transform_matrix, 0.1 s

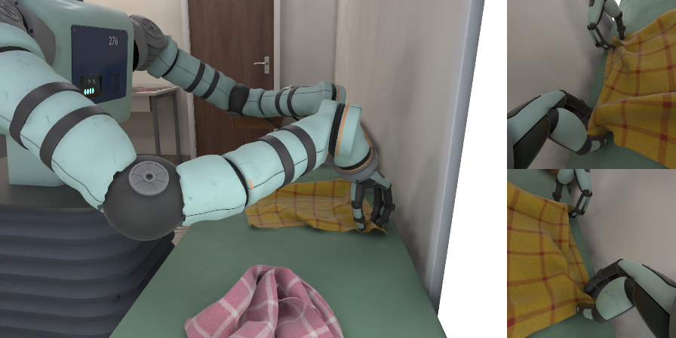R 589 -38 14, -1 0 -100, 77 64 0, 18, tips 13 24 104, 18 55 105, 3 55 105. L 585 167 13, 0 0 -100, -76 65 0, 21, tips 13 -23 104, 18 -57 105, 3 -56 105. Base. Camera 489 -668 297, -15 95 -29, 99 15 -1
right matrix: -0.638 0.770 -0.006 0.589 0.770 0.638 0.000 -0.038 0.004 -0.004 -1.000 0.014; gripper: 0.018; thumb: 0.013 0.024 0.104; index: 0.018 0.055 0.105; middle: 0.003 0.055 0.105
left matrix: -0.646 -0.763 -0.004 0.585 -0.763 0.646 0.003 0.167 0.000 0.005 -1.000 0.013; gripper: 0.021; thumb: 0.013 -0.023 0.104; index: 0.018 -0.057 0.105; middle: 0.003 -0.056 0.105
base: 0.000 0.000 0.000

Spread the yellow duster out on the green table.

right matrix: -0.638 0.770 -0.005 0.590 0.770 0.638 0.000 -0.040 0.003 -0.004 -1.000 0.013; gripper: 0.023; thumb: 0.013 0.022 0.104; index: 0.018 0.057 0.105; middle: 0.003 0.056 0.105
left matrix: -0.646 -0.763 -0.004 0.587 -0.763 0.646 0.003 0.170 0.000 0.005 -1.000 0.014; gripper: 0.026; thumb: 0.013 -0.021 0.104; index: 0.018 -0.058 0.105; middle: 0.004 -0.057 0.105
